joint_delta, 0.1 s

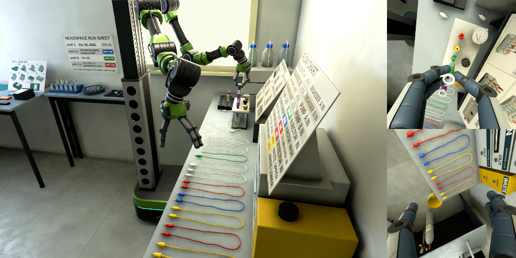R joints 65 57 40 -25 -108 -46, 342 -879 322, 17 -27 -95, 91 -33 26, 126, tips 0 -75 146, 12 74 147, -12 74 147. L joints -31 24 89 -20 -84 -145, 572 -44 253, -10 -2 -99, 99 12 -11, 4, tips 0 11 144, 12 -10 146, -12 -10 146. Torso joints 825. Base. Camera 499 -1583 757, -13 87 -47, 99 13 -3

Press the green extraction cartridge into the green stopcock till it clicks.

L502496497501507501496t500492497i500508497m500508497 B500500500
